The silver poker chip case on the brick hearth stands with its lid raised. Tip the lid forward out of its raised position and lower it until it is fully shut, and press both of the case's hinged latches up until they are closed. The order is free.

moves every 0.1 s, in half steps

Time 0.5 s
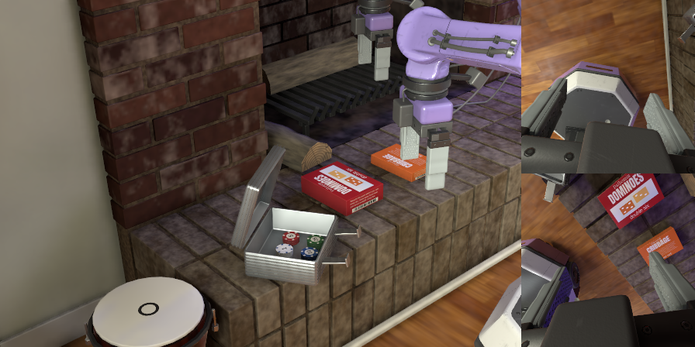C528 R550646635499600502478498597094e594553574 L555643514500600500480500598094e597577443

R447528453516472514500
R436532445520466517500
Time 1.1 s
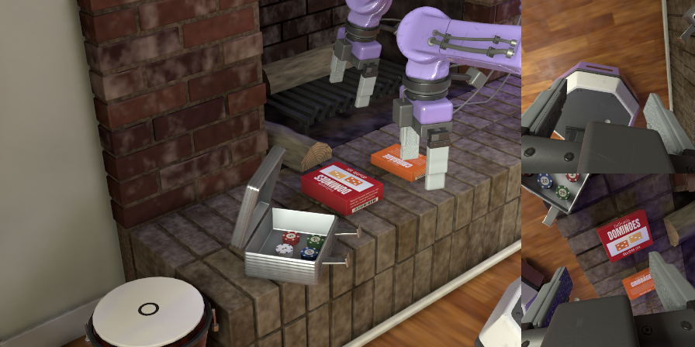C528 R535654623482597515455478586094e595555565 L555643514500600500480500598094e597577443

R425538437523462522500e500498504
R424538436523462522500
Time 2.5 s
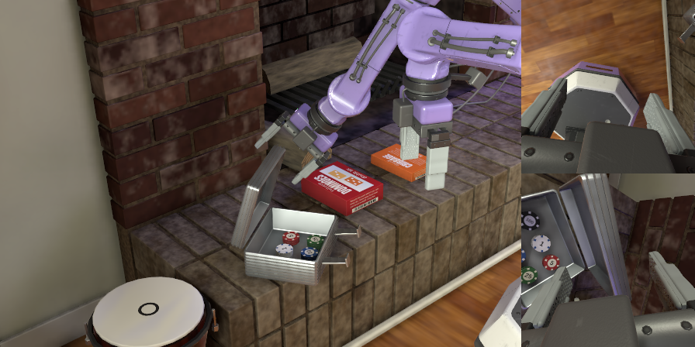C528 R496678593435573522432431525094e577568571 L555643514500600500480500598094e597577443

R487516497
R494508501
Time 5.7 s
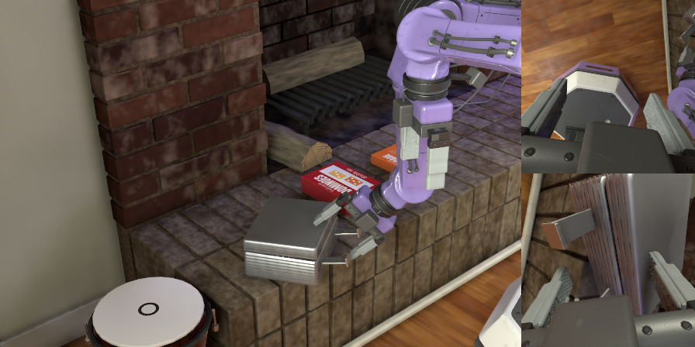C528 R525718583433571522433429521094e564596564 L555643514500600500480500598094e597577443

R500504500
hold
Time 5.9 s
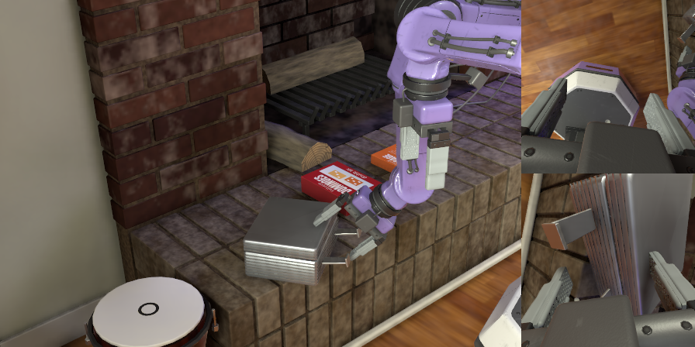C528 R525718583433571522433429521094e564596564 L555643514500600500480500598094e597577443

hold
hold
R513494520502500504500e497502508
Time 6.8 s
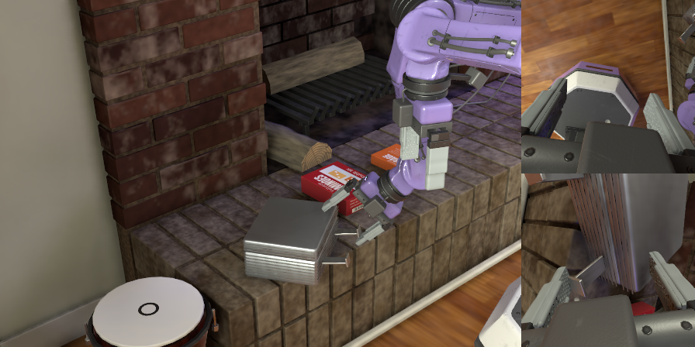C528 R530716595434572521432430522094e562594570 L554643514500600500480500598094e597578443

R481470512487500457500
R473468509487500457500
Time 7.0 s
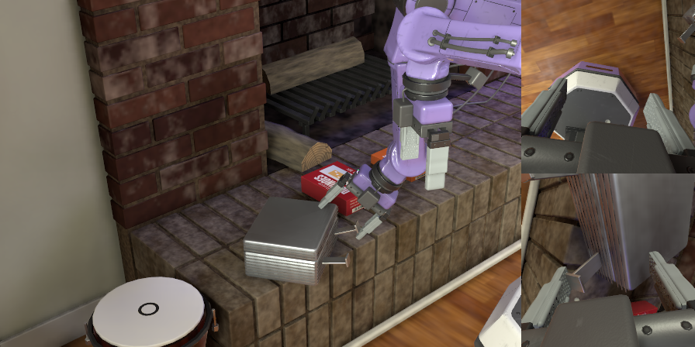C528 R529714596442579519424439524094e564587576 L555643514500600500480500598094e597578443

R467472510484500456500
R461478511484500456500
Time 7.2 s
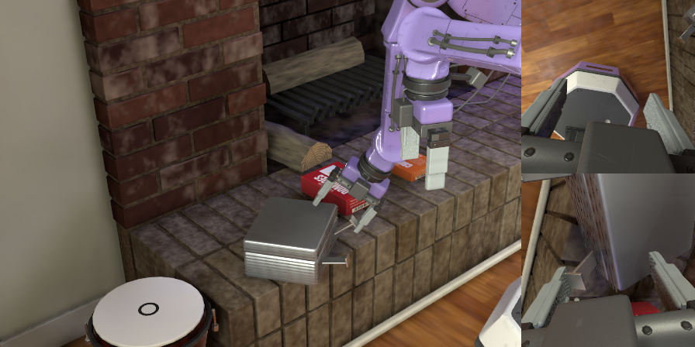C528 R527712597452587516418450526094e566582581 L555643514500600500480500598094e597578443

R459486512484500456500
R463496510486500455500
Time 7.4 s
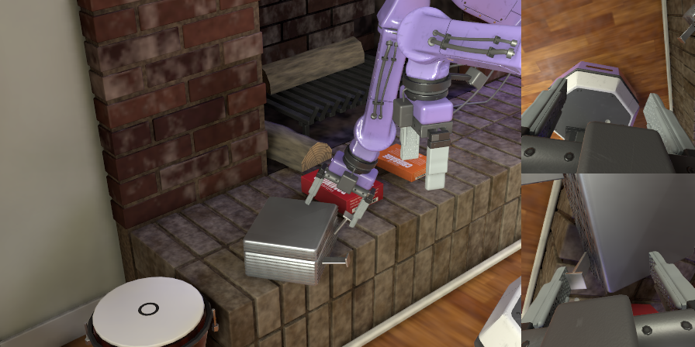C528 R524711598463592512412462528094e567579585 L555643514500600500480500598094e597578443

R469504509488500459500
R480514506491500469500
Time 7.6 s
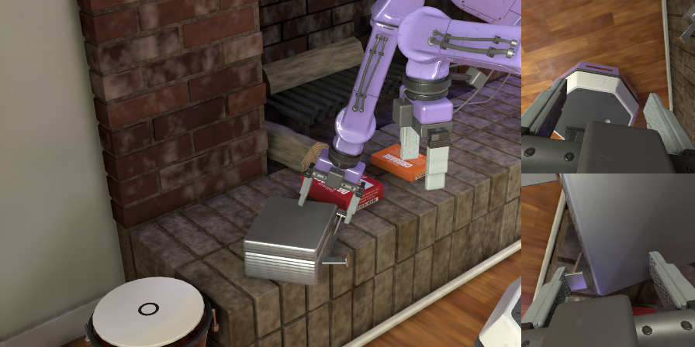C528 R521711599475596508408474529094e566580587 L555643514500600500480500598094e597578443

R493524504494500480500
R503534501496500488500
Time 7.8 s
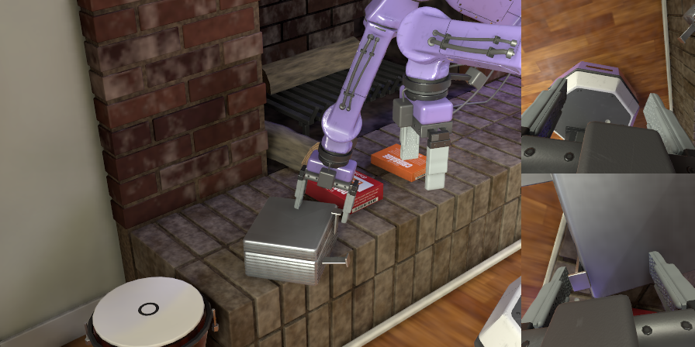C528 R520712599482598506407481530094e565582588 L555643514500600500480500598094e597577443

R506536499496500493500
R508536498496500493500
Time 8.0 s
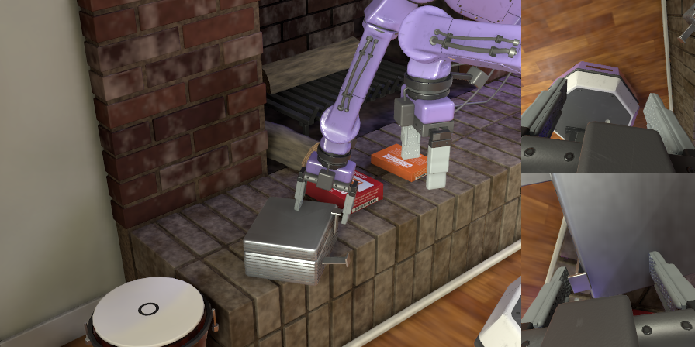C528 R520713599482598506407481530094e564583589 L555643514499600500480500598094e597577443

R508536498
R508536498
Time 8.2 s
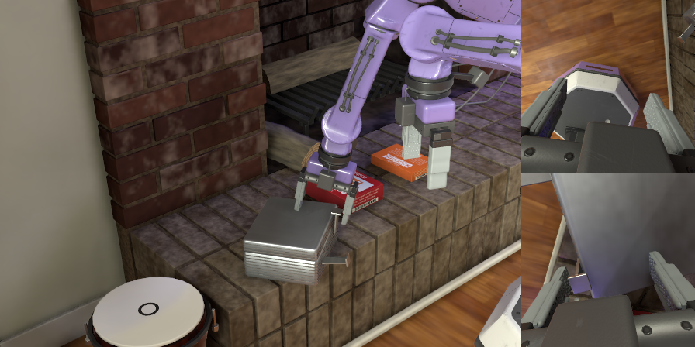C528 R520713599481598506407480530094e564583589 L555643514499600500480500598094e597577443

hold
hold
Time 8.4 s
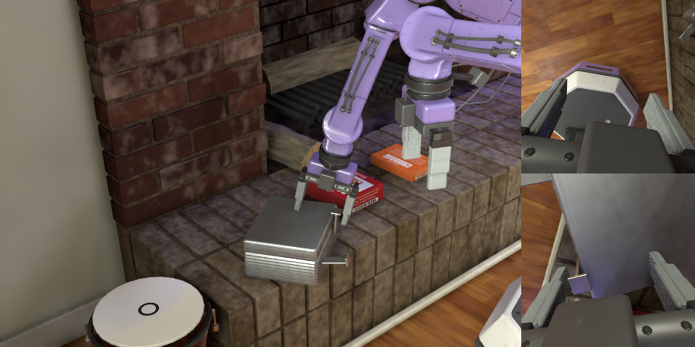C528 R520713599480598506407479530094e564583589 L555643514499600500480500598094e597578443

R506534499495500487478
R504534500
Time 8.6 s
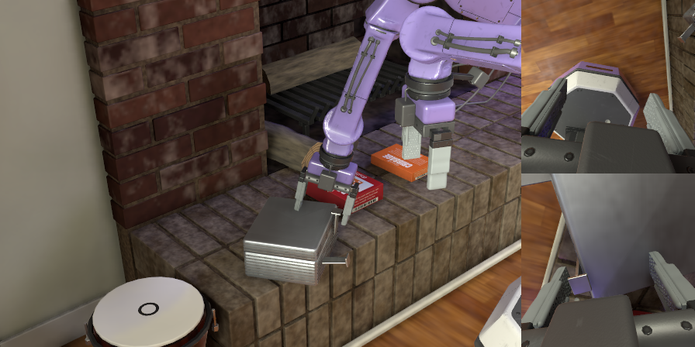C528 R519713600479597507407478530088e564583589 L555643514499600500480500598094e597578443

hold
R510536497
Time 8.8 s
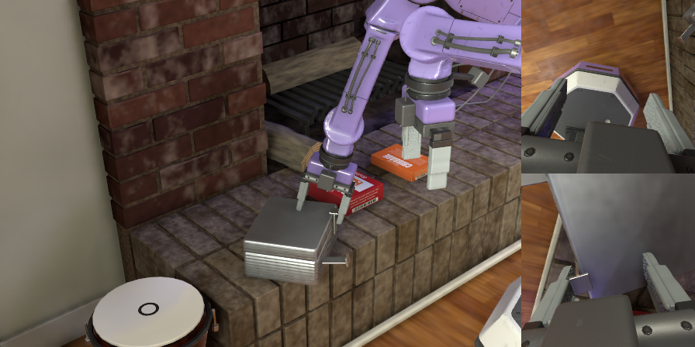C528 R519713600477597507408476530080e564583588 L555643514499600500480500598094e597578443

R508536498494500480500
hold
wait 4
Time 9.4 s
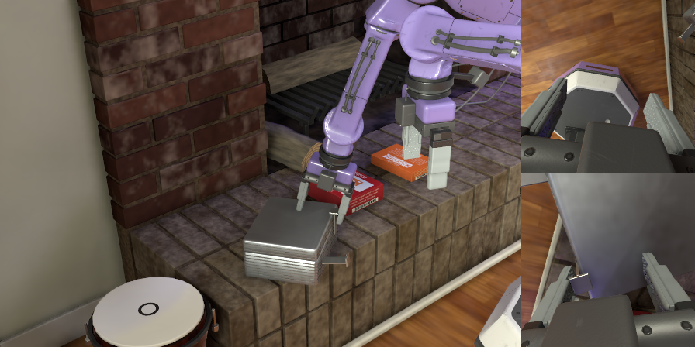C528 R519713600478597507407477530079e564583588 L555643514499600500480500598094e597578443

R512516496497500495515
R516498492502500508500
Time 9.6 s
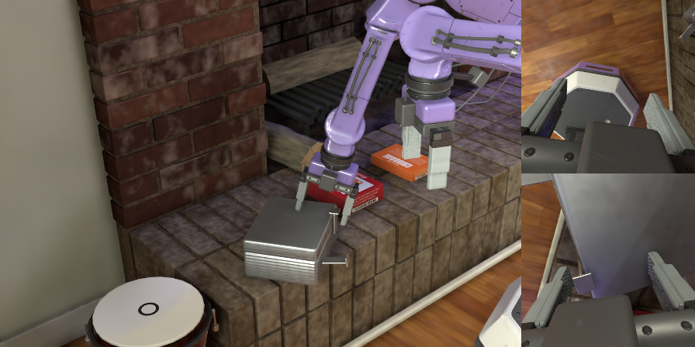C528 R520713599478597507407477530094e564583588 L555643514499600500480500598094e597578443

R515492481507500521500
R498506501500500500500
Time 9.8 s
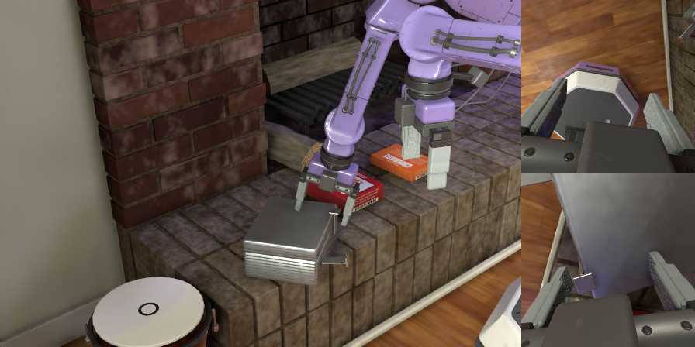C528 R520713599479597507407478530094e564583588 L555643514499600500480500598094e597578443

hold
hold
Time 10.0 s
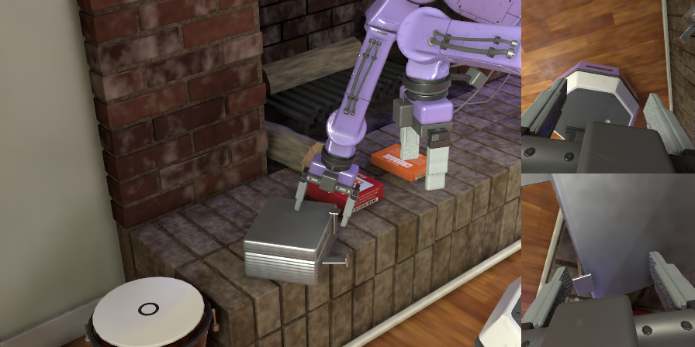C528 R520713599476597508408475530094e565583588 L555643514500600500480500598094e597578443

hold
hold
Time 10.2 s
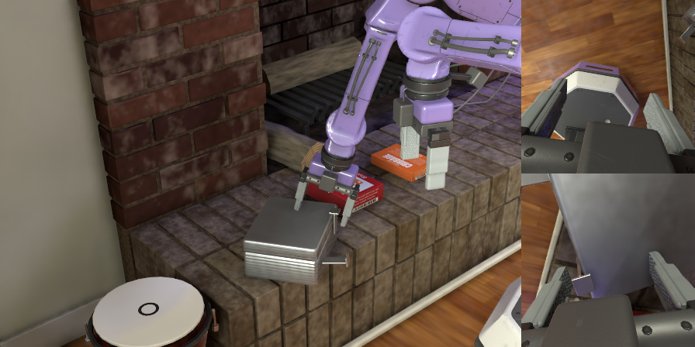C528 R520713599477597508408475530094e565583588 L555643514500600500480500598094e597578443

R507498496499498498500
R512492494501498502500
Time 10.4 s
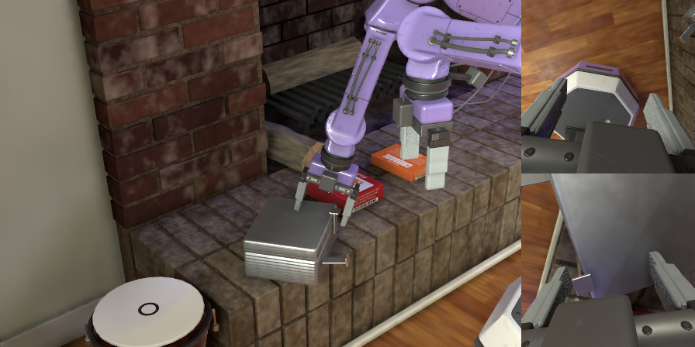C528 R520713599477597507408476530094e565583588 L555643514500600500480500598094e597577443

R518492482505498513500 L500502500
R517494468509500527500
